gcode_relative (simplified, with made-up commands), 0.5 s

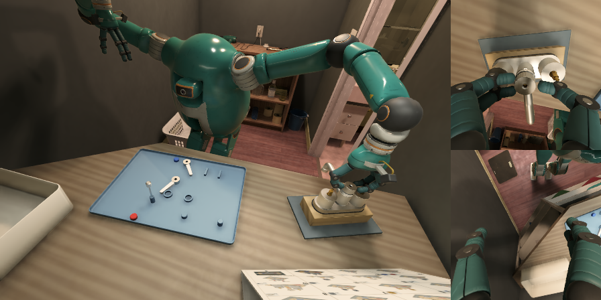R 291 -241 310, 0 1 -100, 0 100 1, 126, tips 0 -75 146, 12 74 147, -12 74 147. L 266 702 129, 0 0 -100, 52 -85 -1, 32, tips 0 26 130, 12 -23 131, -12 -22 131. Base. Camera 783 594 545, -67 -39 -63, -55 83 7

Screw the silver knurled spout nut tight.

T2 G91 G1 X-0.2 Y-0.3 Z-0.1 A0.0 B-0.6 C55.6 S32.0
